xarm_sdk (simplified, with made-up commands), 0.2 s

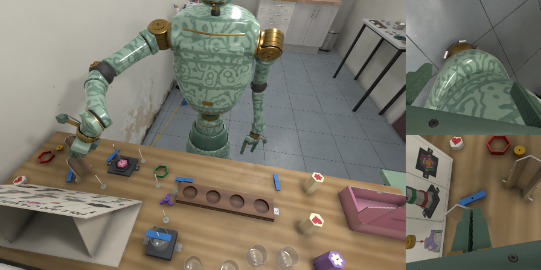R 599 -418 967, 17 -62 -77, -96 -27 0, 2. L 39 289 473, 39 -18 -90, 61 -68 40, 110. Base. Camera 931 103 1522, -68 -11 -72, -18 98 3
right.set_servo_cartesian([598.5, -418.1, 966.5, -179.7, -39.9, -74.8])
right.set_gripper_position(15)
left.set_servo_cartesian([39.1, 288.8, 473.0, 156.1, -8.8, 45.8])
left.set_gripper_position(850)
base.move(0.0, 0.0, 0.0)

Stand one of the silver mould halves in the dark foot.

right.set_servo_cartesian([598.3, -418.2, 996.2, -179.6, -39.9, -74.9])
right.set_gripper_position(0)
left.set_servo_cartesian([38.9, 288.9, 473.0, 156.1, -8.8, 45.8])
base.move(0.0, 0.1, 0.0)
